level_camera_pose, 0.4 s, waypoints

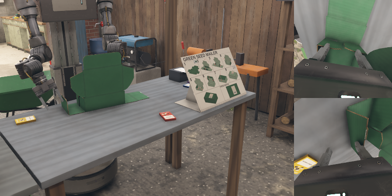R -493 522 1375, 45 88 -15, 82 -35 45, 73. L -174 488 1556, 3 100 1, 48 -1 -88, 81. Base. Camera 574, -1 34 94, 100 2 0
R377631594545588485582465545073 L457622639503600501548499412081 B500500500

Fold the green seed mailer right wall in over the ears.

R376632593547587485582464545073 L457625639503600502548500412082
